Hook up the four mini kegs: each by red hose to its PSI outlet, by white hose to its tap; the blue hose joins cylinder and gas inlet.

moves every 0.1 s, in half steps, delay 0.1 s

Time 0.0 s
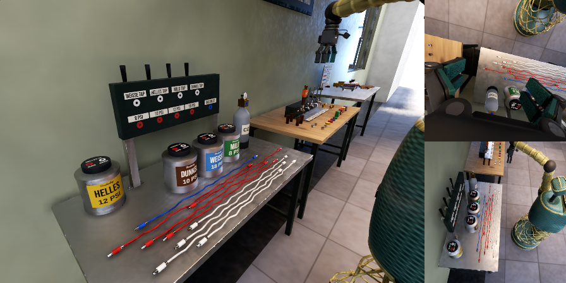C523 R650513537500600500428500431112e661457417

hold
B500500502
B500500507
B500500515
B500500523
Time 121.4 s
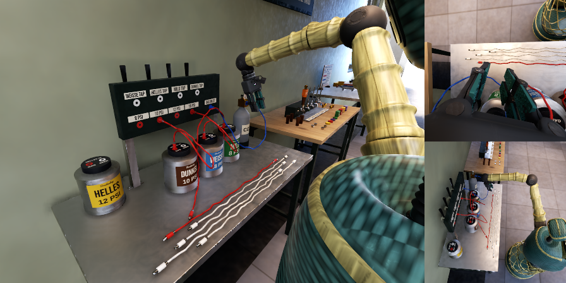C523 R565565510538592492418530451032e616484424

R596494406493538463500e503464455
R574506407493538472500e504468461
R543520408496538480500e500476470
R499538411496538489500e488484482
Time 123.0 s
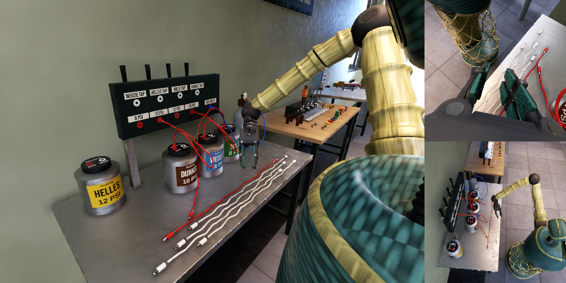C523 R539609435487577438406510533032e624484422

R418572413473532533500
R419572415471532530500
R421570418468532529500e513620582
R424564425468528525500e477604570
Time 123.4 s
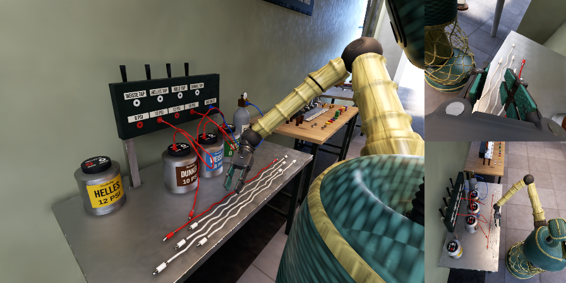C523 R521624416457558431414499552032e630504438

R428560432470524521524e451592559
R423556456475512516500e419578552
R417550486480496513500e394576545
R409540525486478508500
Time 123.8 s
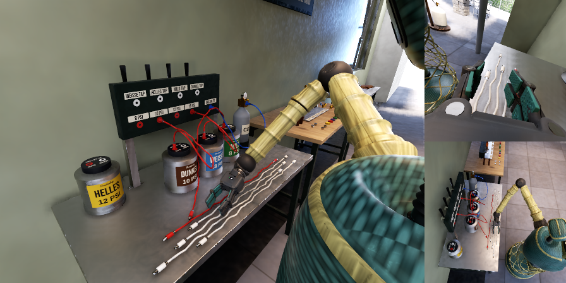C523 R505636405443537427421499561057e619522451

R407532556491464505500
R414528564496462502500
R429532558500468500500
R451530543500480500500
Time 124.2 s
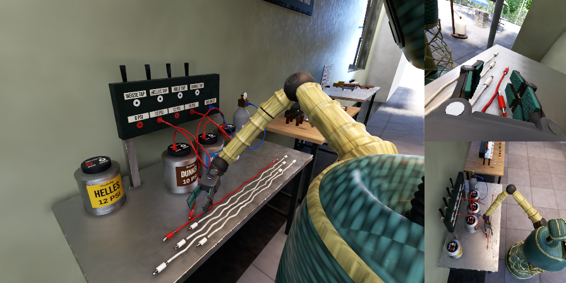C523 R487643416462531413408500540056e589532455

R470524524500492500500
R487514509
R496506502
hold
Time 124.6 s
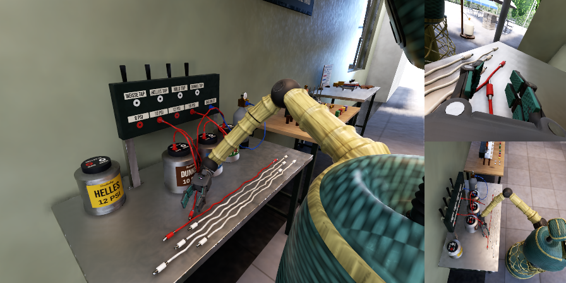C523 R482647421468531410406500534056e577538455

hold
R500508500500498500467
R500514500500496500500
R500520500
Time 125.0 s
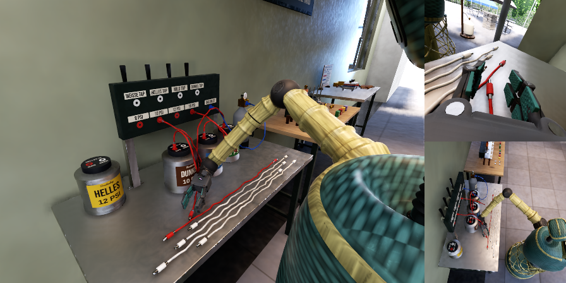C523 R481649421469531410406500533042e576539455

R500522500
R500522500
R498518501501500502506
R499512498
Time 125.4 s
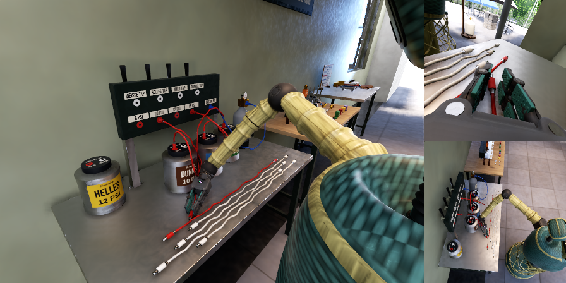C523 R481653422469531410405500532024e575542456

hold
hold
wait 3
R501504497500500500471
hold
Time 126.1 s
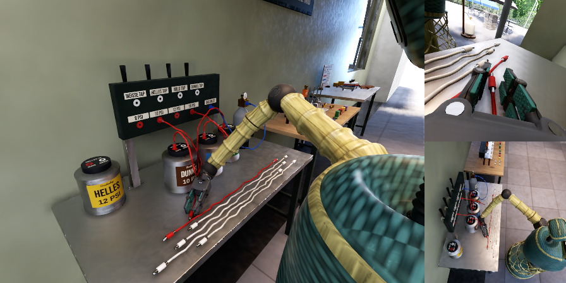C523 R481654422469531410405499532029e574543456

hold
hold
R500502500
hold
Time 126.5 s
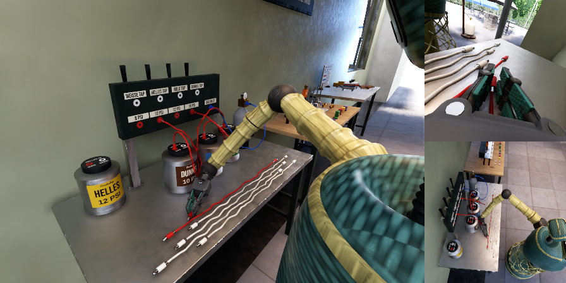C523 R482654421469530410405500532014e574544456

hold
R502492499
R505480497502504499500
R522466490502514499500
R543456483501524502500
R569450476500538504500e615436498
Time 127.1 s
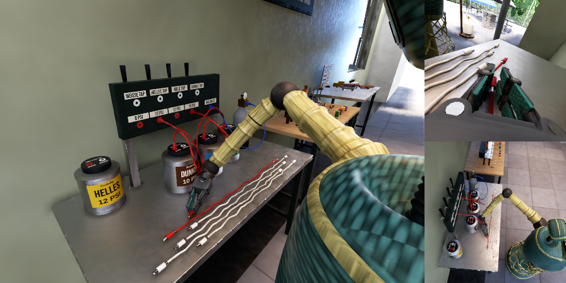C523 R483650421466531411407500536014e579539456

R583448472499546510500e620422486
R572436474496540523500e628448488
R551422481494528535500
R529402491491514546500
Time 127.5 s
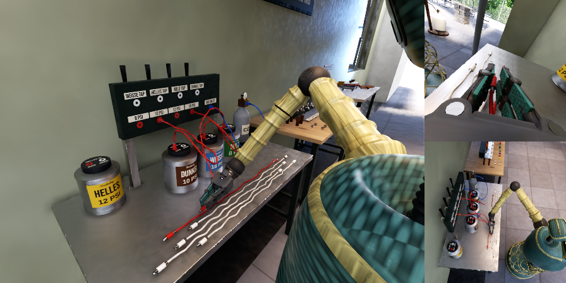C523 R499638415438526426422492562014e606526454

R515380498489506554500
R504366500487506551500
R501362502483510539500
R502364504482516521500e586500478
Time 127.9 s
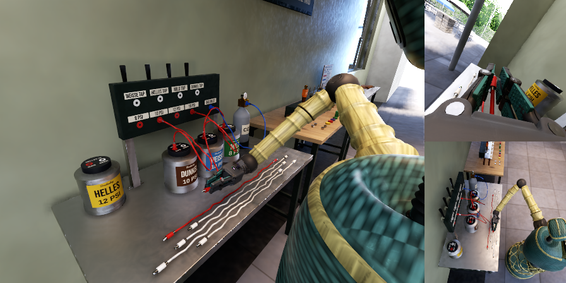C523 R503614414428497431435471570014e633534454

R500366504484522504500e593480465
R496370502487528484500e616492454
R498376501491532471500e636516448
R495396507494536464500e615520452
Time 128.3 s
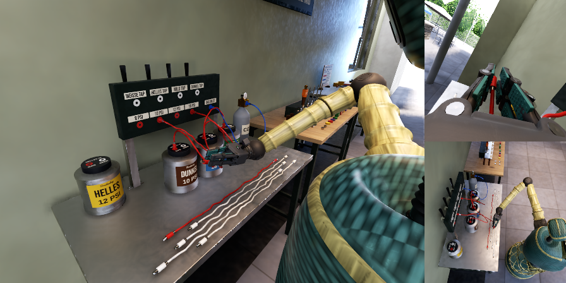C523 R503586414418488444448477582014e655532447

R483418514499538462500e572496460
R471436518503538460500e527452462
R451452527507544459500
R431468540514550458500
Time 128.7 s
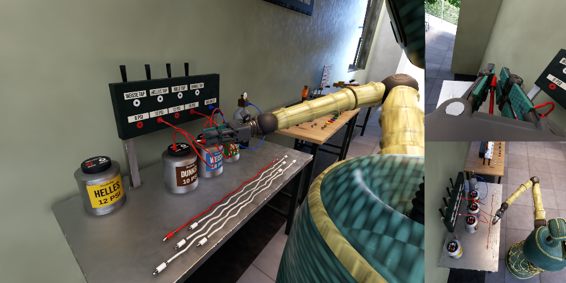C523 R500567417406511468467491594014e671530437

R414486552517554456500
R403498556521556463500e374414503
R398502556523558471500e357446522
R401502557525556484500
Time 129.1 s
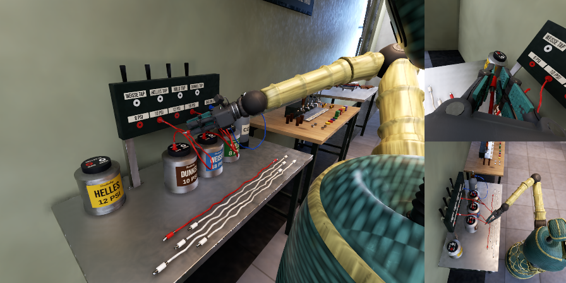C523 R484563427409541507501485599014e652506433

R404500553527552492500
R405500550529552498500
R400502551528552505500
R397504553528548510500
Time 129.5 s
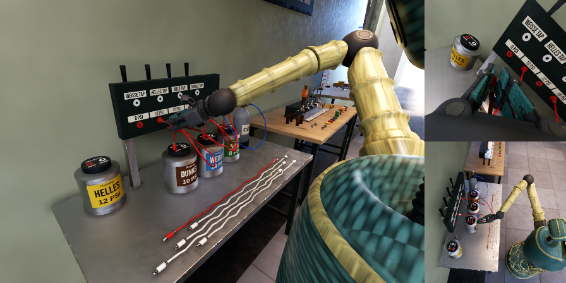C523 R465563440424543549537467587014e619497436

R396508555524540510500
R397514554518530508500
R405530552512516505500
R422542550
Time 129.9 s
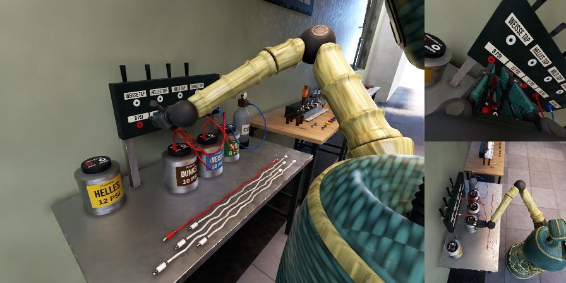C523 R444564452441529575562457566014e584496433

R440548545501500502500
R453546535
R465536524
R478524514
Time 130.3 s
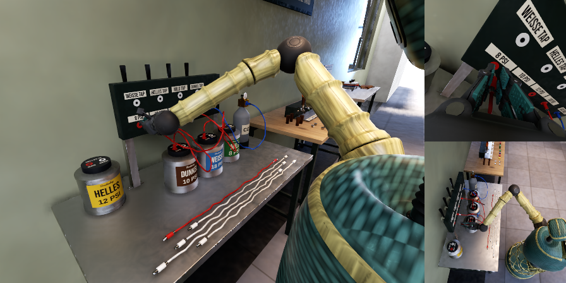C523 R431573462443527578565457563014e570504435

hold
hold
hold
hold
